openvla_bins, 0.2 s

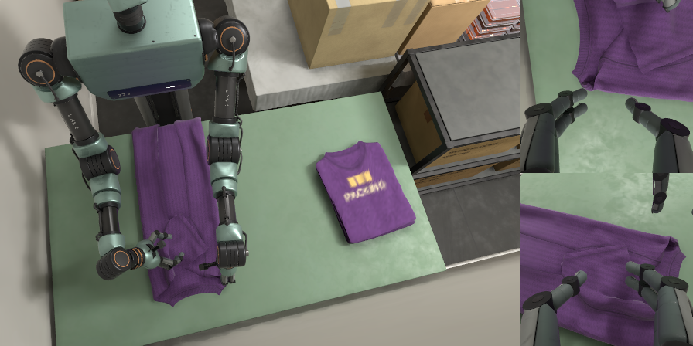R -281 240 1242, 48 -3 88, 50 83 -25, 54, tips 0 -36 145, 12 35 146, -12 35 146. L -116 296 1230, -17 35 92, -23 -92 31, 54, tips 0 36 145, 12 -35 147, -12 -35 147. Base. Camera 1364, 8 -33 -94

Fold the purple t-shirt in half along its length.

121 137 118 123 117 140 110 128 128 128 128 128 128 128 128 128 126 129 124 129 127 128 109 128 128 128 128 128 128 128 128 128 128 128 128
